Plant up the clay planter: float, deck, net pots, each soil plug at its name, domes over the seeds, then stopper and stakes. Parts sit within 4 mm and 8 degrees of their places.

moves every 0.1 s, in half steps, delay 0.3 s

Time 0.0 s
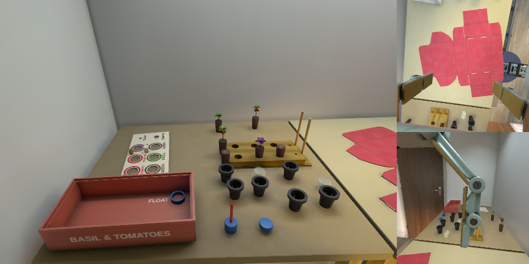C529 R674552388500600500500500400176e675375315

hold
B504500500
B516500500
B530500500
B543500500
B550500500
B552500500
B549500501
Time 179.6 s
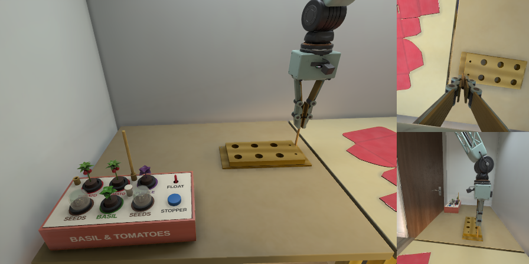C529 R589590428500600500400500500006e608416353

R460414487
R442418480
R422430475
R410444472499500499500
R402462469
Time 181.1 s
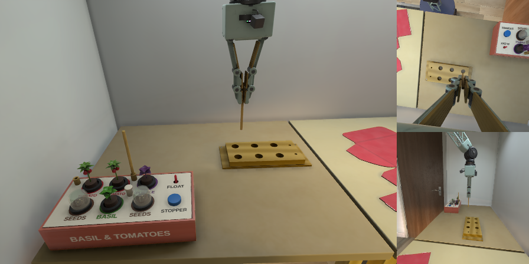C529 R528557408501600500400501500006e579401328

R395490465
R396490467
R396490467
R396488467
R395490465
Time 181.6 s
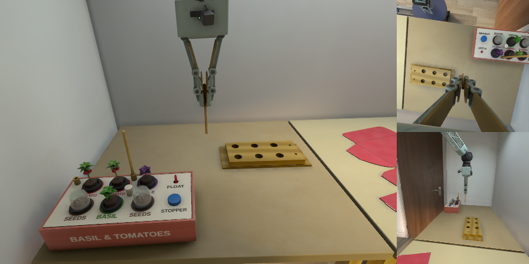C529 R500554398501600500400501500006e563406322

R396490467
R396490467
R395490465
R393490467
R395490465
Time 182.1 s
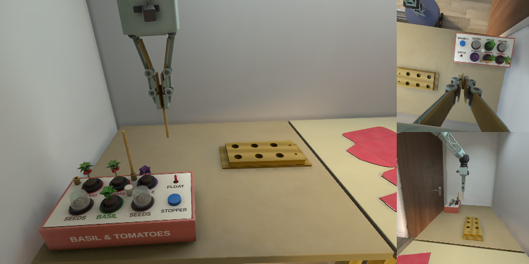C529 R471550389501600500400501500006e548413316

R396492467
R395494465
R395496468
R395506468
R398520468
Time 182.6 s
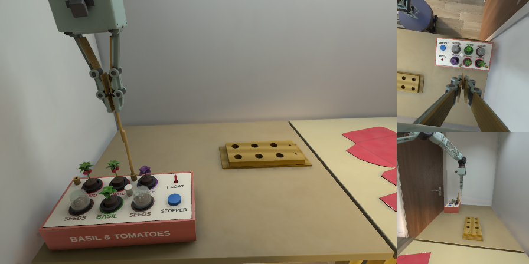C529 R442547379501600500400501500006e532427311

R410542472
R426558479
R453564488
R477556495
R492538500
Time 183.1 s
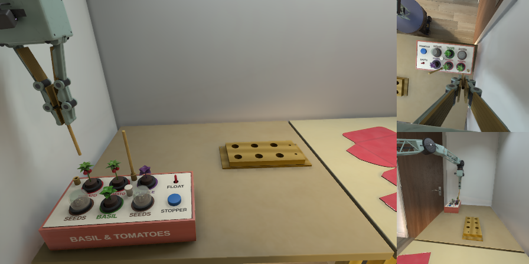C529 R416552370502600500400502500006e515451307

R497524503
R500514503
R501508501
hold
hold
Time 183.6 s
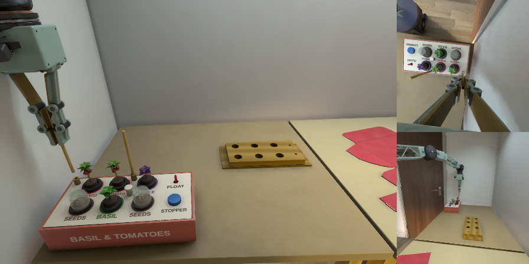C529 R411564369500600500400500500006e510463307

hold
R500510500
R500522500
R500528500
R500526500
R500526500
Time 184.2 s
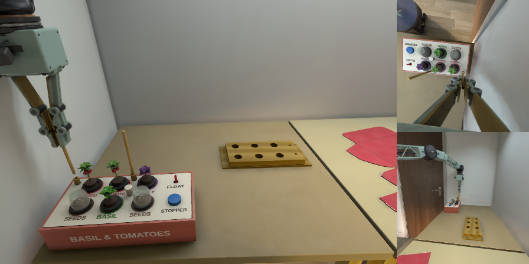C529 R411566369500600500400500500006e510463307

R500528500
R500528500
R500528500
R500524500
R500532500
